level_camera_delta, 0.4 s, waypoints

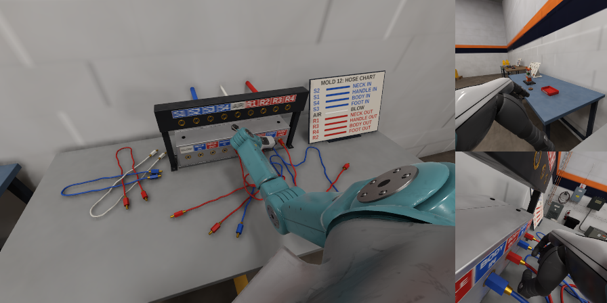R 155 563 632, 4 91 42, 95 -16 26, 19, tips 16 22 107, 17 70 108, 7 43 69. L -588 384 -141, -30 70 65, 95 25 16, 72, tips 15 12 123, 16 -106 124, 6 -44 74. Base. Head -42 42. Camera 1448, 0 67 74, 100 0 0

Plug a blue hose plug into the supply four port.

R517464441500500500498t501502500i500499500m500500505 L500500500t500500500i500500500m500500500 B500500500 E500500
